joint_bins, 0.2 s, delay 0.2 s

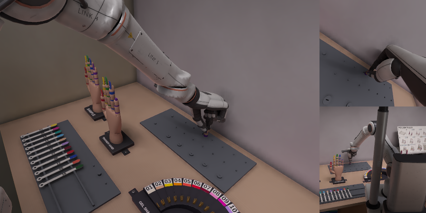R joints -25 50 84 -88 15 85, 795 292 56, 18 -7 -98, 96 22 16, 0, tips 21 59 176, 23 76 178, 9 64 89, -15 61 79, -31 60 72. Torso joints 519. Base. Camera 372 -213 548, 34 77 -54, 92 -40 2

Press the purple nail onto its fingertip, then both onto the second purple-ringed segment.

127 118 132 151 130 104 0 128 128 128 128 128 128 128 128 128 128 128 128 128 128 128 128 128 128 128
